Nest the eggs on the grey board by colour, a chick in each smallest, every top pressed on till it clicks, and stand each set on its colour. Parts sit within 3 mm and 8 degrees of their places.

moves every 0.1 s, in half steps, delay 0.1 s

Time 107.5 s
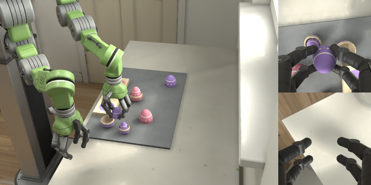C535 R439695461500600500558500581045t519470646i518530646m482531646r482469647e400656523 L467708526500600499407501536019t521516645i518480645m482482644r482518645e432649596

L450494540
L473500522
L490500507
hold
hold
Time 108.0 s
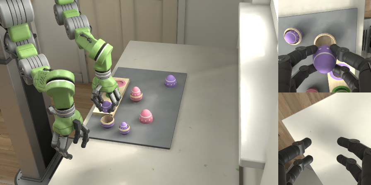C535 R439695461500600500558500581045t519470646i518530646m482531646r482469647e400656523 L460708531500600500407500536019t521516645i518480645m482482644r482518645e427650601

hold
hold
hold
L500500504
hold
hold
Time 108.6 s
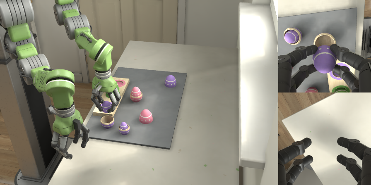C535 R439695461500600500558500581045t519470646i518530646m482531646r482469647e400656523 L460708532500600500407500536019t521516645i518480645m482482644r482518645e427650602

hold
L515504490500506500500
L536508478500512500500
L560512464499516498500
L572516456499516498500
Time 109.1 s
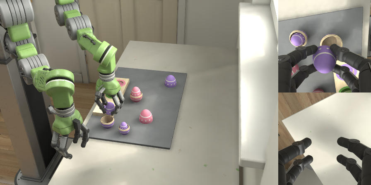C535 R439695461500600500558500581045t519470646i518530646m482531646r482469647e400656523 L468710527500600500410500543019t521516645i518480645m482482644r482518645e432649596

L565512460499516498500
L549504472499514498500
L525500488497510499500
L506498499
hold
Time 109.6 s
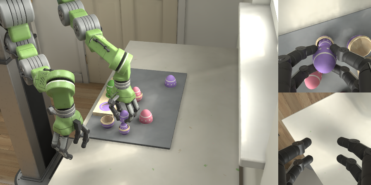C535 R439695461500600500558500581045t519470646i518530646m482531646r482469647e400656523 L479712521500600500414500552019t521516645i518480645m482482644r482518645e440644587

hold
hold
hold
L500498500
L500500500
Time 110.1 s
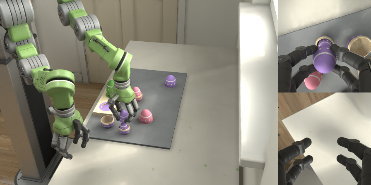C535 R439695461500600500558500581045t519470646i518530646m482531646r482469647e400656523 L479712520500600500414500552019t521516645i518480645m482482644r482518645e440645587

hold
hold
hold
L494512496496500502500t497479490i500534483m500532484r500468483
L489524492495500504500t497482491i500531485m500529486r500471485
L491532495495500504500t497483492i500528487m500526488r500473487
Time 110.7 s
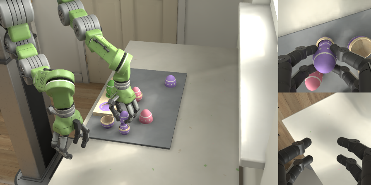C535 R439695461500600500558500581045t519470646i518530646m482531646r482469647e400656523 L478714519499600499414500552020t521516645i518480645m482482644r482518645e440645587

L496532500t497484493i500526488m500525489r500475488
L499528503t497485494i500525490m500523491r500476490
L499520503t497486494i500524490m500523490r500477490
L499510503m500522490r500478490
Li500523491r500478490
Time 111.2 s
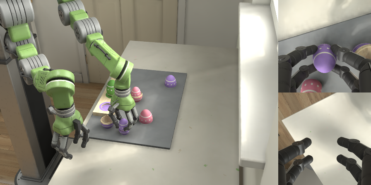C535 R439695461500600500558500581045t519470646i518530646m482531646r482469647e400656523 L477721519497600497414499552021t521517645i518480645m482482645r482518645e440648587

L499500503m500521491r500478491
hold
Lt498487495i500522492r500479491
Lt499492497i500512496m500512496r500488496
Lt500499500i500501500m500501500r500499500
Lt500501500i500499500m500499500r500501500
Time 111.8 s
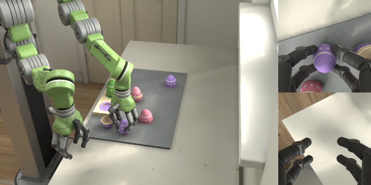C535 R439695461500600500558500581045t519470646i518530646m482531646r482469647e400656523 L478721519497600497414499552022t521518646i518480645m482482645r482519645e440648587

Lt500501500i500498500m500498500r500501500
Lt499502500i500498500m500498500r500502500
Lt499502500i500498500m500498500r500502500
Lt499507500i500495500m500494500r500506500
Lt498508501i500494501m500493501r500507501
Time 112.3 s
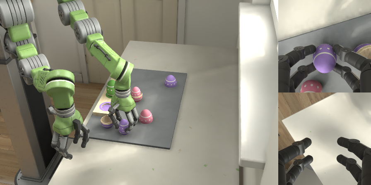C535 R439695461500600500558500581045t519470646i518530646m482531646r482469647e400656523 L478721519497600497414499552030t520522646i518476646m482478646r482523646e440648587

Lt498507501m500493501
Lt498502501i500499501m500497501r500502501
L496496502501500497500
L496492500505500496500t500499500m500501500
L497490499505500496500
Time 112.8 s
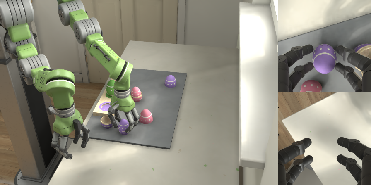C535 R439695461500600500558500581045t519470646i518530646m482531646r482469647e400656523 L477721518499600499414500552039t518527647i518473647m482472647r482527647e440647586

hold
hold
hold
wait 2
L498498505
hold
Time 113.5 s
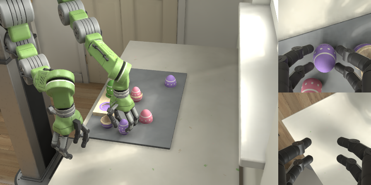C535 R439695461500600500558500581045t519470646i518530646m482531646r482469647e400656523 L477720519500600500414500552039t519527647i518473647m482473646r482527647e440647586

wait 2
Lt500495500i500505500m500505500r500495500
Lt500489500i500511500m500510500r500489500
Lt500488500i500512500m500512500r500488500
Lt500498500i500505500m500505500r500495500
L497498504t500491496i500515494m500514494r500486494
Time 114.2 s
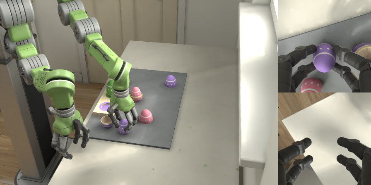C535 R439695461500600500558500581045t519470646i518530646m482531646r482469647e400656523 L477720519500600500414500552025t519520648i518479648m482479647r482521648e440647586

Lt500480490i500530484m500530485r500471485
Lt500477488i500532482m500532483r500467482
Lt499481491i500527486m500526488r500472486
Li500528486
Lt498483492
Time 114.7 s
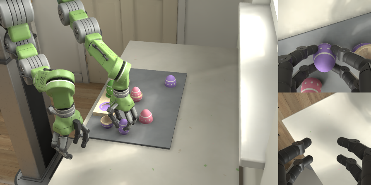C535 R439695461500600500558500581045t519470646i518530646m482531646r482469647e400656523 L477720519500600500414500552020t520517645i518481646m482481646r482519646e440647586

hold
hold
hold
L497504504
L497508504
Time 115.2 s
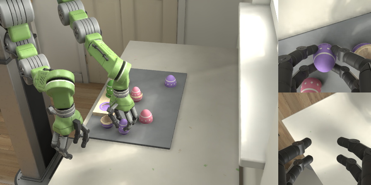C535 R439695461500600500558500581045t519470646i518530646m482531646r482469647e400656523 L477720519500600499414500552021t520517645i518481646m482481646r482519646e440647586

L496514506t499481492i500530485m500528486r500471485
L495520509t499479490i500534482m501532483r501467482
L495526509t498476488i501537478m501535480r501464479
L494530512503500501500t498475487i501539477m501537479r501462478
L494530512
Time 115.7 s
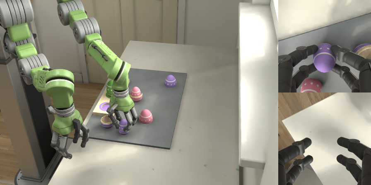C535 R439695461500600500558500581045t519470646i518530646m482531646r482469647e400656523 L477721519501600499414502551020t520517645i518481646m482481645r482519645e439648586

hold
hold
L493488508t499478489i500534481m500533482r500466482
L487448511t499481491i500531484m500530485r500469485e493492508
L466420525t499482492i500529486m500527487r500472486
L434424552t498484493i500527487m500525488r500474488
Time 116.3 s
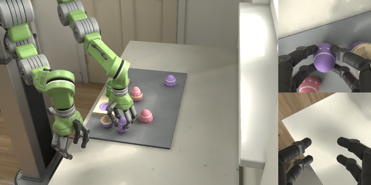C535 R440696460499600500558500581045t519470646i518530646m482531646r482469647e400655523 L476714520500600500414500551020t520517645i518481646m482482646r482519646e437647590

R495494507499502498500 L420454563t498485493i500525488m500524489r500475488
L430480556t498485494i500524489m500523490r500476489
L458496533t499486494m500522490r500477490
R502502499 L488500512i500523489
Lt499489496i500519492m500518493r500481492
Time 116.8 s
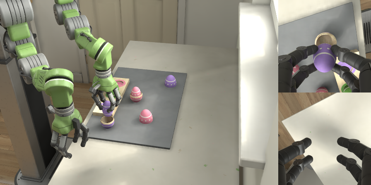C535 R439695461500600500559500581045t519470646i518530646m482531646r482469647e400655523 L461706532501600499414501551021t520517645i518481646m482482646r482519646e427651601

R500500500 L498500501t498491497i500515494m500513495r500485494
hold
hold
Lr500486495
hold
